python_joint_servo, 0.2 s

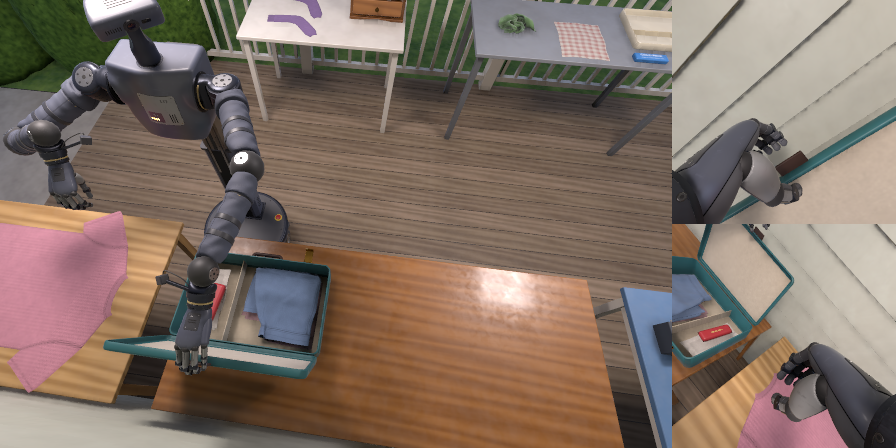R joints 57 50 -40 135 60 -99 48, 440 -170 473, 0 -1 -100, 95 30 0, 20, tips 15 29 124, 21 64 125, 4 64 125, -13 65 121, -27 67 109. L joints 94 30 -100 40 80 -28 21, 848 325 485, 41 -1 -91, -91 0 -41, 60, tips 15 -9 124, 21 -84 125, 4 -84 125, -12 -85 121, -27 -83 111. Torso joints 876. Base. Camera 908 695 1392, -46 -6 -88, -13 99 0
right.servo_j([1.002, 0.871, -0.702, 2.364, 1.047, -1.724, 0.845])
right.gripper.move(0.020)
right.move_thumb(0.015, 0.029, 0.124)
right.move_index(0.021, 0.064, 0.125)
right.move_middle(0.004, 0.064, 0.125)
right.move_ring(-0.013, 0.065, 0.121)
right.move_little(-0.027, 0.067, 0.109)
left.servo_j([1.638, 0.526, -1.748, 0.704, 1.401, -0.482, 0.369])
left.gripper.move(0.060)
left.move_thumb(0.015, -0.009, 0.124)
left.move_index(0.021, -0.084, 0.125)
left.move_middle(0.004, -0.084, 0.125)
left.move_ring(-0.012, -0.085, 0.121)
left.move_little(-0.027, -0.083, 0.111)
torso.move(0.876)
base.move(0.000, 0.000, 0.000)

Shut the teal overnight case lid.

right.servo_j([1.004, 0.868, -0.703, 2.366, 1.048, -1.727, 0.848])
right.move_ring(-0.012, 0.064, 0.122)
left.servo_j([1.575, 0.452, -1.692, 0.552, 1.478, -0.451, 0.226])
left.move_middle(0.004, -0.085, 0.125)
left.move_little(-0.028, -0.087, 0.109)
